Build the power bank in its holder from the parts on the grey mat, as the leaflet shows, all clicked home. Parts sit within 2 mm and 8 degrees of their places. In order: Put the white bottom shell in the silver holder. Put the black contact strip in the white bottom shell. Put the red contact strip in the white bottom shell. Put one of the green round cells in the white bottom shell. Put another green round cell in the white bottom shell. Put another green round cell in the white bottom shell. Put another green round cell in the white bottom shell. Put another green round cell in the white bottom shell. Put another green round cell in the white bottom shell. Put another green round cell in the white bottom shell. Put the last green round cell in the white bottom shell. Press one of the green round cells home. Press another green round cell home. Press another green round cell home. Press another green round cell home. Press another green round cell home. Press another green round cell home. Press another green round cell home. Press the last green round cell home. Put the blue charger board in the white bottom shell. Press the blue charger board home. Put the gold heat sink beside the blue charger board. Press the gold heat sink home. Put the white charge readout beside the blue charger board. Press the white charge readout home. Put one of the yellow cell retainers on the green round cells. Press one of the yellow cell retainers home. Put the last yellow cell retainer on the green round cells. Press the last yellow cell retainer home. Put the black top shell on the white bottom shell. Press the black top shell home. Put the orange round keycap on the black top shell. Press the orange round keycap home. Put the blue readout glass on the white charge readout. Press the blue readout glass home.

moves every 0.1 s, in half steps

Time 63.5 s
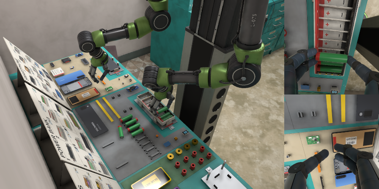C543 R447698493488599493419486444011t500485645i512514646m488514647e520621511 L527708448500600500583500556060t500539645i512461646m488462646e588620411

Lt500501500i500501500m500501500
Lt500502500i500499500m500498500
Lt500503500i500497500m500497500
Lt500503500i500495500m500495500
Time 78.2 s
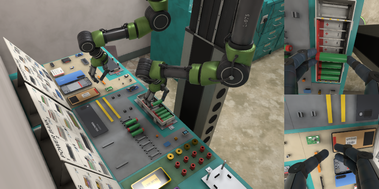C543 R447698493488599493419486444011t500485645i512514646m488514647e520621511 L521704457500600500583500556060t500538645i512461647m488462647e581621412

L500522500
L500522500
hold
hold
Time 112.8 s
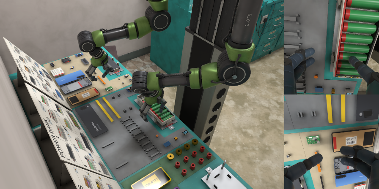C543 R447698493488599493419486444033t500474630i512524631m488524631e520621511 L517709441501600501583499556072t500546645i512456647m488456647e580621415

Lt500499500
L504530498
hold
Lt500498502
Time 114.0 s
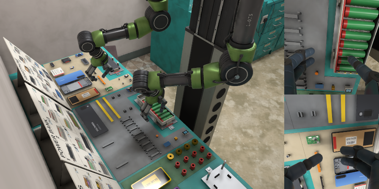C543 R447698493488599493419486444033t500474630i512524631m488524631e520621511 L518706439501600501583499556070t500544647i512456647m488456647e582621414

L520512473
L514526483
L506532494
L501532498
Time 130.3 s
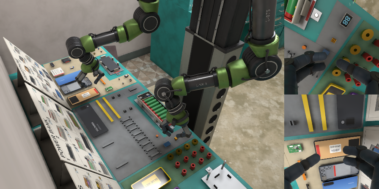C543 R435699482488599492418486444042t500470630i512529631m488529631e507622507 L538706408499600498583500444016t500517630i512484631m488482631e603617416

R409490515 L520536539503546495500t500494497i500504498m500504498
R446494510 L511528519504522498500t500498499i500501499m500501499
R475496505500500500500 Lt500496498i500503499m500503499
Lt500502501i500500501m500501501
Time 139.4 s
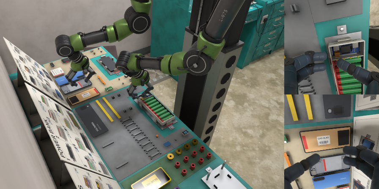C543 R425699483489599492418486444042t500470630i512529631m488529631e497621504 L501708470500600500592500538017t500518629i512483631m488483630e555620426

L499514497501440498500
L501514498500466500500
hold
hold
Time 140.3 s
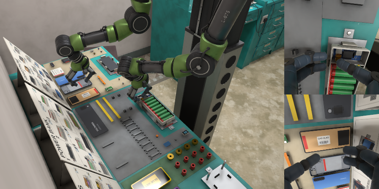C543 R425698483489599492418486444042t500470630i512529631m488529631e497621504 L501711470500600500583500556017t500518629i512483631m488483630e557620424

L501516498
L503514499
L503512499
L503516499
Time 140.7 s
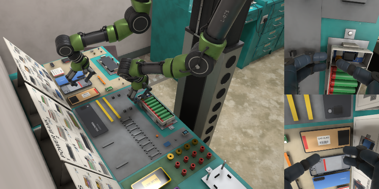C543 R425698483488599492418486444042t500470630i512529631m488529631e497621504 L501713470500600500583500556016t500517628i512483631m488483630e556620425

L502516497t500501502
L502520497
L501522496t500502504
L501524496t500503505
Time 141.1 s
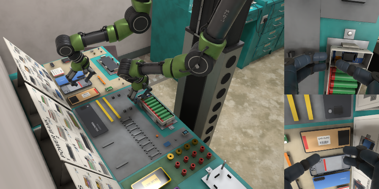C543 R426698483488599492418486444042t500470630i512529631m488529631e497621504 L501714470501600501583499556015t500516626i512483631m488483630e555620425

L501524496
Lt500504506
Lt500505507
Lt500505508
Lt500506509
Lt500507509
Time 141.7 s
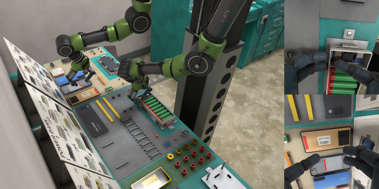C543 R426698483488599492418486444042t500470630i512529631m488529631e497621504 L501714470501600501583499556014t500515626i512483631m488483630e555620425

Lt500508510
L499522494
L499510494t500509510
L502494494t500509510
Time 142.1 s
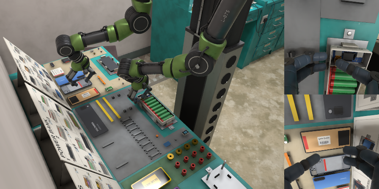C543 R426698483488599492418486444042t500470630i512529631m488529631e497621504 L501713470501600501583499556015t500516629i512483631m488483630e555620425

L507472490499506502500t500509509
L519456482499514502500
L548458460499538502500t500506503
L574470434499560502500t500497496
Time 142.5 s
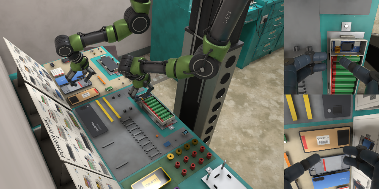C543 R425699483489599492418486444042t500470630i512529631m488529631e497621504 L504707466500600501589500546023t500524637i512483631m488483630e560621422

L595486414499578502500t500494493
L603494405499586502500
L604498403499588502500
L604500403498588503500
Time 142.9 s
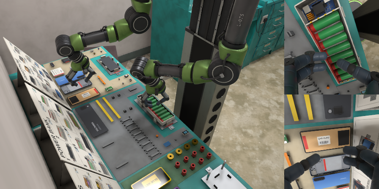C543 R425698483489599492418486444042t500470630i512529631m488529631e497621504 L520706451499600501600501501017t500518630i512483631m488483630e574622415

L606500404498588503500
L607500403498590503500
L607500403497590498500
L604500403496590495500
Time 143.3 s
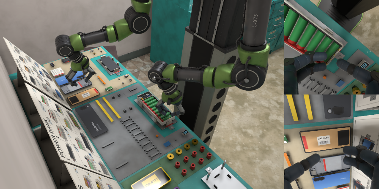C543 R425698483489599492418486444042t500470630i512529631m488529631e497621504 L535706438498600502591503459017t500518630i512483631m488483630e591619406

L603500405496590495500
L597502411497584498500
L574514431496564499500
L548524455497542501500
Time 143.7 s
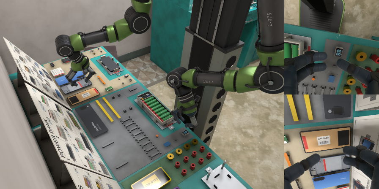C543 R425698483488599492418486444042t500470630i512529631m488529631e497621504 L551707423500600501561500421017t500518630i512483631m488483630e605614396

L524524478
hold
hold
hold
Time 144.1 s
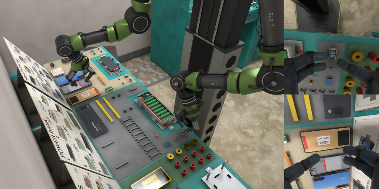C543 R425698483488599492418486444042t500470630i512529631m488529631e497621504 L553710421500600500556500417017t500518630i512483631m488483630e606612394

hold
L502514501t500501499i500499499m500499500
L500528500
L500538500i500499500m500499500
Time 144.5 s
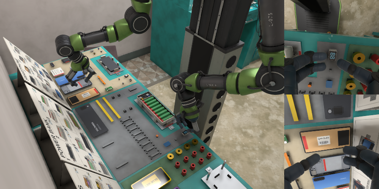C543 R425698483488599492418486444042t500470630i512529631m488529631e497621504 L553713421500600500556500417019t500519629i512483630m488483630e605613394

L500538500
L502528501
L502516501
hold
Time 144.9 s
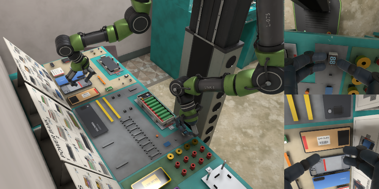C543 R425698483488599492418486444042t500470630i512529631m488529631e497621504 L553717421500600500556500417019t500519629i512482631m488482630e604614396

hold
hold
Lt500496500i500504500m500504500
Li500505500m500505500
Lt500496500i500505500m500505500
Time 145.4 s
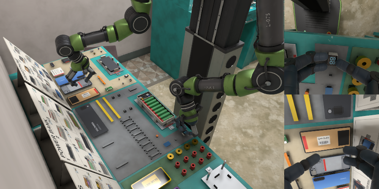C543 R425698483488599492418486444042t500470630i512529631m488529631e497621504 L553717421500600500556500417012t500516629i512486631m488486631e603614396

Lt500495500i500505500m500505500
Li500505500m500505500
Lt500500499i500501499m500501499
L503498499t500499499i500501498
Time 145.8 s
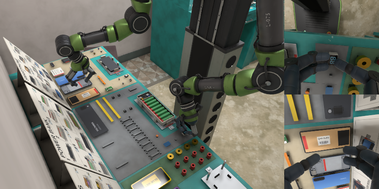C543 R425698483488599492418486444042t500470630i512529631m488529631e497621504 L553717421500600500556500417008t500514629i512488631m488488631e603614396

L503484499
L499462504t500498499i500502499m500502499
L486444522m500502500
L466436545i500502500
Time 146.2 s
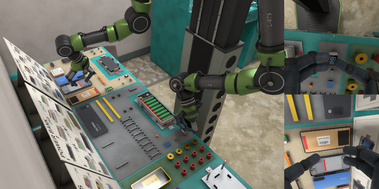C543 R425698483488599492418486444042t500470630i512529631m488529631e497621504 L552712421500600500556500417008t500514629i512488630m488488630e604613395

L442452574
L424472598
L412488612502502501500
L409496617503502502500
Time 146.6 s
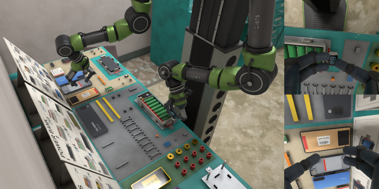C543 R425698483488599492418486444042t500470630i512529631m488529631e497621504 L541706435499600500556500417008t500514629i512488631m488488631e593618399

L408498619505502503500
L408498619507500504500
L408498622
L407498620
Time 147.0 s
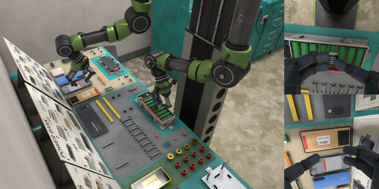C543 R425698483488599492418486444042t500470630i512529631m488529631e497621504 L524707456497600503556504417008t500514629i512488631m488488631e577622411

L407498620500500500500
L410498615498500499500
L426500595495500497500
L447502570494500494500
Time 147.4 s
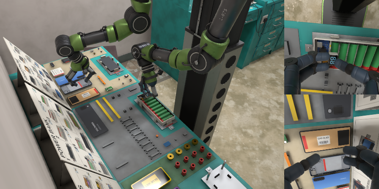C543 R425699483489599492418486444042t500470630i512529631m488529631e497621504 L510707473499600501556502417008t500514629i512488631m488488631e560620429

L471504541
hold
hold
hold
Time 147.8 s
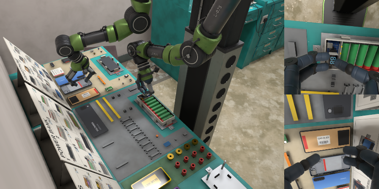C543 R425698483489599492418486444042t500470630i512529631m488529631e497621504 L507707477501600500556500417008t500514629i512488631m488488631e554618435

hold
hold
L500508500500498500500
L501516498
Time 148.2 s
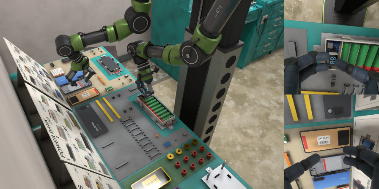C543 R425699483489599492418486444042t500470630i512529631m488529631e497621504 L507708477500600500556500417008t500514629i512488631m488488631e553618435

L501524498
L501524498
L503518499
hold
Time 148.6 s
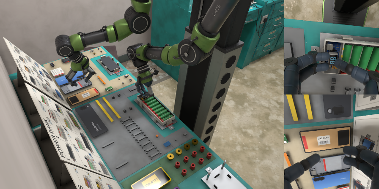C543 R425699483489599492418486444042t500470630i512529631m488529631e497621504 L507712477501600500557499418008t500514629i512488631m488488631e552617437

hold
hold
hold
Lt500499500i500501500
Lt500500501i500501500m500501500
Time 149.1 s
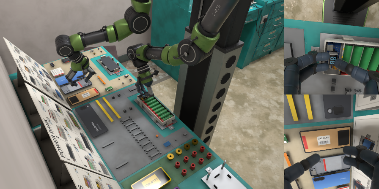C543 R425699483489599492418486444042t500470630i512529631m488529631e497621504 L507712477501600500557500418008t500514629i512488631m488488631e552617437

Lt500502500i500498500m500498500
Lt500503500i500496500m500496500
Lt500504500i500493500m500493500
Li500495500m500495500
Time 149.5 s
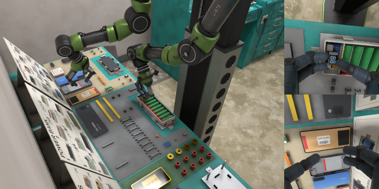C543 R425699483489599492418486444042t500470630i512529631m488529631e497621504 L507712477501600500557500418016t500517629i512484631m488484631e552617437

Lt500502500
hold
L502494501502500501500t500501500
L498486506503500502500
L495482511504500505500
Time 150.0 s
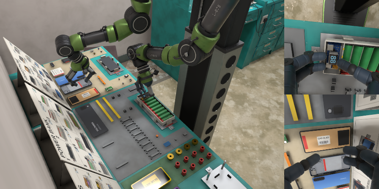C543 R425699483489599492418486444042t500470630i512529631m488529631e497621504 L507711477500600501557500418020t500519630i512482631m488482631e552617436

L491484518506500506500
L492490516507500504500
L494494513505500503500
hold
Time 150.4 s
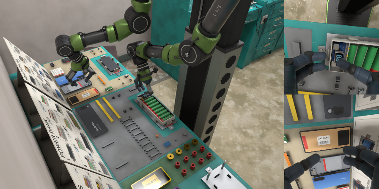C543 R425699483489599492418486444042t500470630i512529631m488529631e497621504 L505709480498600504556504418020t500519630i512482631m488482631e552618436

hold
hold
hold
L502510497
L503520495
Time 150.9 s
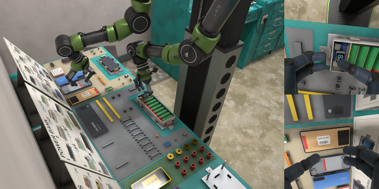C543 R425699483489599492418486444042t500470630i512529631m488529631e497621504 L505709480497600504556505418020t500519630i512482631m488482631e552618436

L503526495
L503526499
L503524499
L503526499
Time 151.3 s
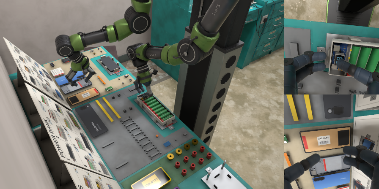C543 R425698483488599492418486444042t500470630i512529631m488529631e497621504 L505712479498600504557504418019t500518628i512482631m488482631e551617438

L502526501t500502503
hold
Lt500504507
Lt500505508
Lt500506509
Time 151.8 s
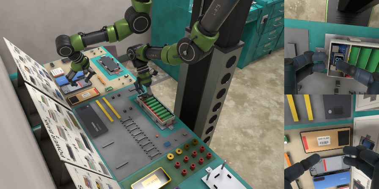C543 R426698483488599492418486444042t500470630i512529631m488529631e497621504 L506713479498600503557504418017t500516625i512482631m488482631e550617438

Lt500507509
Rt500505500i500495500m500495500 L501518503t500507510
Rt500513500i500488500m500488500 L501504503t500508510
Rt500513500i500488500m500488500 L502488501503498502500t500509510
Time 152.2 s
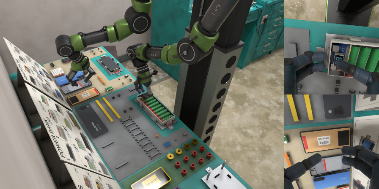C543 R426698483488599492418486444032t500475630i512524631m488524631e497621504 L505712479498600503557504418017t500517628i512482631m488482631e551617438

Rt500503499i500498499m500498499 L503468488503494502500
Rt500509495i500493497m500492497 L510454466502486501500t500508506
Rt500503498i500498499m500498499 L518454428502470504500
Rt500510495i500492497m500492497 L527466393506454506500t500497496
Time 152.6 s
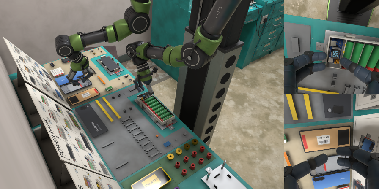C543 R425699484489599492418486444014t500485627i512516629m488516629e497621504 L506707475497600504562505422026t500525636i512482631m488482631e556619432

Rt500499502i500499501m500499501 L535482367506442506500t500494494
Rt500502500i500498500m500497500 L537488357506436506500
Rt500507497i500494498m500494498 L537492357504436505500t500497497
R503500499t500498502i500500501m500501501 L535492356501436503500
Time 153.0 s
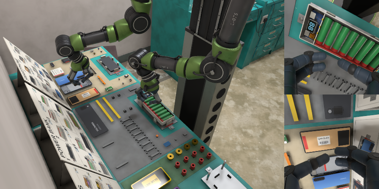C543 R425698483489599492418486444006t500489626i512513629m488512629e497621504 L511704454492600506584510446020t500519630i512482631m488482631e571622417

R513502494t500495503i500502502 L534492357499436502500
R530506484 L534492357497434501500
R559510469502500501500 L536494358497434501500
R583516454 L537494357497434501500
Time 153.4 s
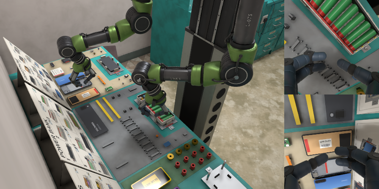C543 R428699482489599492418486444012t500485629i512514630m488514630e500621504 L515703433491600503596510475020t500519630i512482631m488482631e584621413

R602520443503500499500 L535494356497436501500
R612522439502500497500 L535494356497436501500
R614522439502500494500 L535494356496436502500
R613524438501502491500 L534494357496436502500
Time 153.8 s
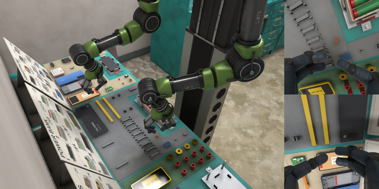C543 R446703471489599494418488444013t500485629i512514631m488514630e509622507 L521702407490599499598510515020t500519630i512482631m488482631e591620420

R609532440504502486500 L532494356496436502500
R598540445508502484500 L531494362496438502500
R571544461508500484500 L526494383496448502500
R541544477506500487500 L520496411497462501500
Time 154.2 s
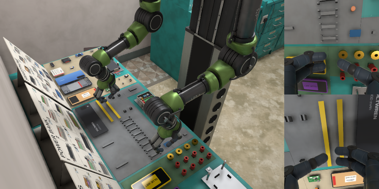C543 R462708463496600498417496444013t500484629i512514631m488514630e510622507 L526701386489599495587512547020t500519630i512482631m488482631e586620425

R518532490504500491500 L513498447497476501500
L508498474
R503506499 L504498491
hold
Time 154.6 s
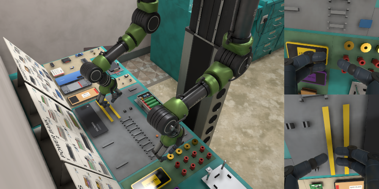C543 R464712461500600500417500444013t500484629i512514631m488514630e507622505 L527701379489599493582513556020t500519630i512482631m488482631e583621426

L503498499498500499500
hold
R502502501
R502514501
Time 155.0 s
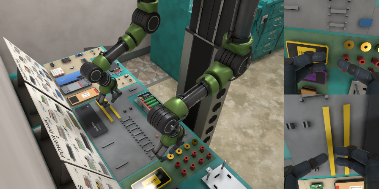C543 R464713461500600500417500444013t500484629i512514631m488514630e507622505 L527701378490599493582513556020t500519630i512482631m488482631e583621425

R504526501500498500500 L501500503
R504536501
R504536501
R503526502
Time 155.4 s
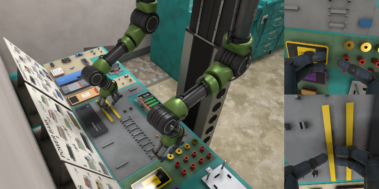C543 R464718461500600500417500444013t500484629i512514631m488514630e505622503 L527701379490599493582512556020t500519630i512482631m488482631e583621425

hold
hold
hold
hold
Rt500504500i500495500m500495500
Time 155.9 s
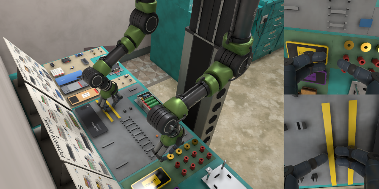C543 R464719461500600500418500443013t500485629i512514631m488514630e505622503 L527701379490599493582512556020t500519630i512482631m488482631e583621425

R500500500
Rt500505500i500495500m500495500
Rt500505500i500495500m500495500
Rt500499500i500499500m500495500
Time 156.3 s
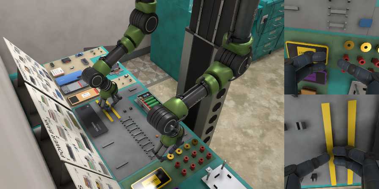C543 R464719461500600500417500443004t500489630i512510631m488510631e505621503 L527701379490599493582512556020t500519630i512482631m488482631e583621425

Rt500501499i500499499m500499499
Rt500502498i500498498m500499498
hold
R503498502t500503499m500498499
R503496502
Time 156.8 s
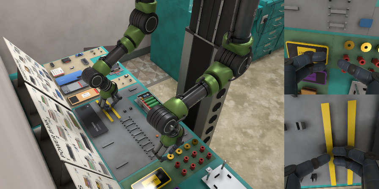C543 R464719461500600500417500444003t500489628i512509631m488509630e505621503 L527701379490599493582512556020t500519630i512482631m488482631e583621425

R502482501
R502458501
R516438501498500503500
R543430500496502507500
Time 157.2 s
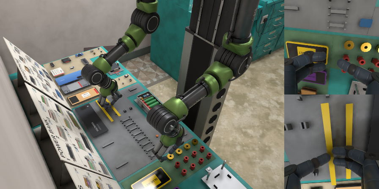C543 R465714461500600500417500444003t500489629i512509631m488509631e507622505 L527701379490599493582512556020t500519630i512482631m488482631e583621425

R577440496494502506500
R613460493499500502500
R635480491502500497500
R646494488503500495500
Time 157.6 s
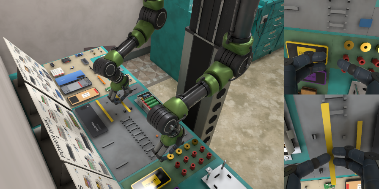C543 R480707460498600499417497444003t500489629i512509631m488509631e516621515 L527701379490599493582512556020t500519630i512482631m488482631e583621425

R651500489503500495500
R652502490
R652500490
R654502491
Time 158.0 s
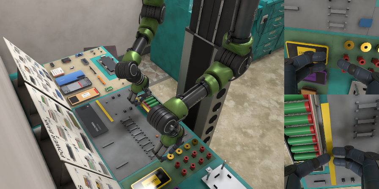C543 R504707458498600501417499444003t500489629i512509631m488509631e516620524 L527701379490599493582512556020t500519630i512482631m488482631e583621425

R639500493
R613500495
R576500497
R544502498
